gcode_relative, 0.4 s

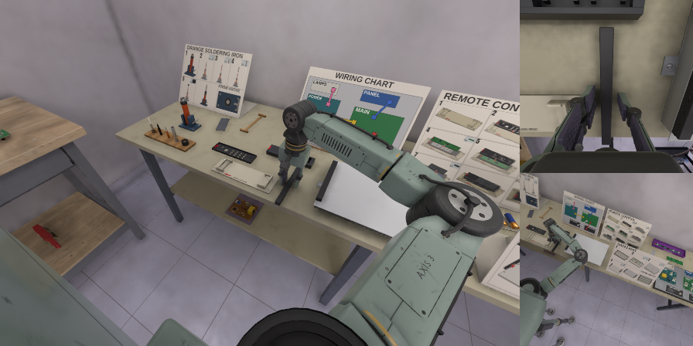R 702 180 21, 0 0 -100, -1 -100 0, 36. Base. Camera 228 39 527, 63 34 -70, 48 -88 0

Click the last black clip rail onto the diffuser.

G91 G1 X0.1 Y0.0 Z0.0 A0.0 B0.0 C0.0 S0.4
